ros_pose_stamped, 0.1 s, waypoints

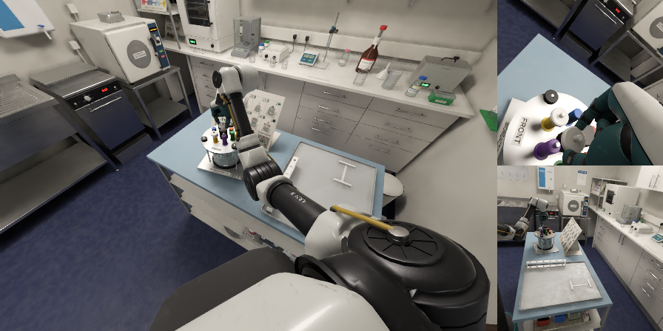R 627 -179 274, 0 0 -100, 85 53 0, 15, tips 15 25 124, 15 65 125, 7 45 63, -10 43 56, -22 42 51. Base. Head -25 50. Camera 63 -36 688, 58 -27 -77, -42 -91 0
pose: {position: {x: 0.6267, y: -0.1788, z: 0.2735}, orientation: {x: -0.486, y: -0.874, z: 0.000, w: 0.001}}
gripper: {position: 0.0152}
thumb: {thumb_x: 0.0155, thumb_y: 0.0248, thumb_z: 0.1241}
index: {index_x: 0.0150, index_y: 0.0651, index_z: 0.1251}
middle: {middle_x: 0.0069, middle_y: 0.0448, middle_z: 0.0629}
ring: {ring_x: -0.0099, ring_y: 0.0431, ring_z: 0.0560}
little: {little_x: -0.0218, little_y: 0.0417, little_z: 0.0507}
base: {forward: 0.0000, left: 0.0000, turn_left: 0.000}
head: {pan: -0.437, tilt: 0.871}

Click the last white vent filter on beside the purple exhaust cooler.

pose: {position: {x: 0.6256, y: -0.1754, z: 0.2658}, orientation: {x: -0.488, y: -0.873, z: 0.001, w: 0.000}}
gripper: {position: 0.0005}
thumb: {thumb_x: 0.0193, thumb_y: 0.0618, thumb_z: 0.1092}
index: {index_x: 0.0220, index_y: 0.0300, index_z: 0.1082}
middle: {middle_x: 0.0069, middle_y: 0.0449, middle_z: 0.0629}
ring: {ring_x: -0.0100, ring_y: 0.0434, ring_z: 0.0559}
little: {little_x: -0.0214, little_y: 0.0417, little_z: 0.0506}
base: {forward: 0.0000, left: 0.0000, turn_left: 0.001}
head: {pan: -0.435, tilt: 0.872}
